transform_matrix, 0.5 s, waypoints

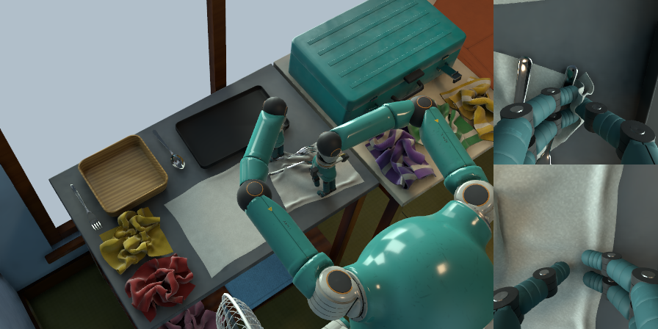R 450 -23 797, -2 0 -100, -100 1 2, 11, tips 0 -15 145, 12 14 147, -12 14 146. L 627 46 806, -2 0 -100, 100 -2 -2, 0, tips 0 6 146, 12 -5 147, -12 -3 147. Base. Camera -211 707 2466, 43 -29 -85, -53 -85 2
right matrix: -0.014 -1.000 -0.022 0.450 -1.000 0.014 0.004 -0.023 -0.003 0.022 -1.000 0.797; gripper: 0.011; thumb: 0.000 -0.015 0.145; index: 0.012 0.014 0.147; middle: -0.012 0.014 0.146
left matrix: 0.020 1.000 -0.022 0.627 1.000 -0.020 0.005 0.046 0.004 -0.022 -1.000 0.806; gripper: 0.000; thumb: 0.000 0.006 0.146; index: 0.012 -0.005 0.147; middle: -0.012 -0.003 0.147
base: 0.000 0.000 0.000

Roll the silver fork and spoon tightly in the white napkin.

right matrix: -0.013 -0.999 -0.031 0.450 -1.000 0.013 0.004 -0.023 -0.003 0.031 -1.000 0.791; gripper: 0.019; thumb: 0.000 -0.021 0.148; middle: -0.012 0.014 0.147
left matrix: 0.014 1.000 -0.025 0.641 1.000 -0.014 0.000 0.046 0.000 -0.025 -1.000 0.806; thumb: 0.000 -0.023 0.129; index: 0.012 0.019 0.135; middle: -0.012 0.019 0.135
